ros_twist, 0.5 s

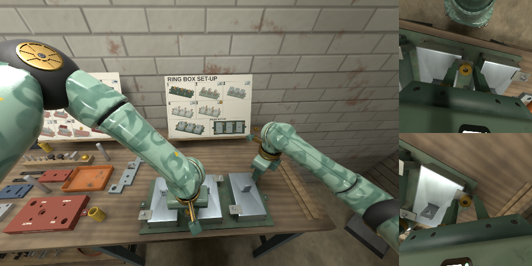R 434 -254 87, 0 1 -100, 66 -75 0, 36. L 314 21 83, 2 1 -100, 0 100 1, 36. Base. Camera 137 -4 571, 76 -4 -65, -5 -100 0

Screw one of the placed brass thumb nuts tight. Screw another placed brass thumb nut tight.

right_twist: {linear: {x: 0.000, y: -0.001, z: -0.001}, angular: {x: 0.00, y: 0.00, z: 0.07}}
right_gripper: {position: 0.000}
left_twist: {linear: {x: 0.000, y: 0.000, z: -0.001}, angular: {x: -0.01, y: 0.00, z: 0.08}}
left_gripper: {position: 0.000}
cmd_vel: {linear: {x: 0.000, y: 0.000}, angular: {z: 0.000}}
